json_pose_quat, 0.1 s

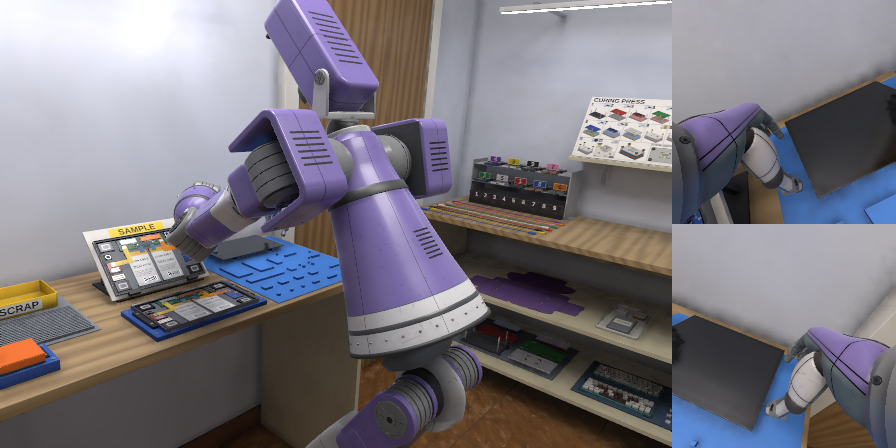R 668 -323 854, -1 33 -94, 100 1 0, 47, tips 15 4 124, 15 89 126, 6 44 74, -10 41 66. L 662 -47 851, -1 -26 -97, -100 2 1, 46, tips 15 -5 125, 15 -89 125, 6 -43 74, -10 -40 66. Base. Camera -573 756 1316, 64 -72 -25, -74 -67 5
{"right": {"position": [0.668, -0.323, 0.854], "rotation": [0.119, -0.692, -0.702, -0.116], "gripper": 0.047, "thumb": [0.015, 0.004, 0.124], "index": [0.015, 0.089, 0.126], "middle": [0.006, 0.044, 0.074], "ring": [-0.010, 0.041, 0.066]}, "left": {"position": [0.662, -0.047, 0.851], "rotation": [0.095, 0.695, -0.708, 0.088], "gripper": 0.046, "thumb": [0.015, -0.005, 0.125], "index": [0.015, -0.089, 0.125], "middle": [0.006, -0.043, 0.074], "ring": [-0.010, -0.040, 0.066]}, "base": [0.000, 0.000, 0.000]}

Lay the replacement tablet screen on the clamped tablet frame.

{"right": {"position": [0.677, -0.327, 0.853], "rotation": [0.115, -0.694, -0.701, -0.116], "thumb": [0.015, 0.005, 0.124], "middle": [0.006, 0.044, 0.073]}, "left": {"position": [0.675, -0.047, 0.850], "rotation": [0.093, 0.695, -0.707, 0.091], "gripper": 0.047, "thumb": [0.015, -0.004, 0.125], "index": [0.015, -0.090, 0.125]}}
